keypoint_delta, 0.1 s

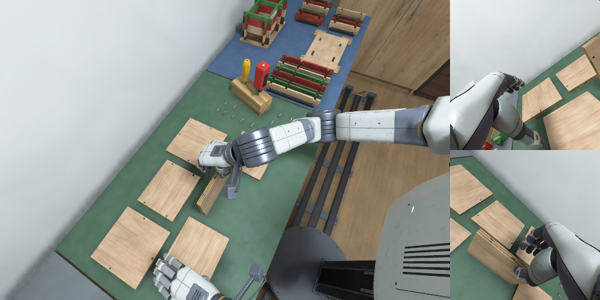R -49 579 236, 0 100 1, -93 0 38, 33, tips 15 23 124, 21 70 126, 4 71 125, -13 71 122, -28 73 109. L -128 622 -16, -42 88 23, 76 48 -43, 96, tips 15 12 123, 21 -106 124, 4 -107 125, -13 -107 121, -28 -104 102. Base. Camera 773, -3 88 47, 100 3 0

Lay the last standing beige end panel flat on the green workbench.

R493500492495501501503501498t500499500m500500500l500500500 L501499500499501501499501501t500499500i500500500m500500500r500500500l500500500 B500500500
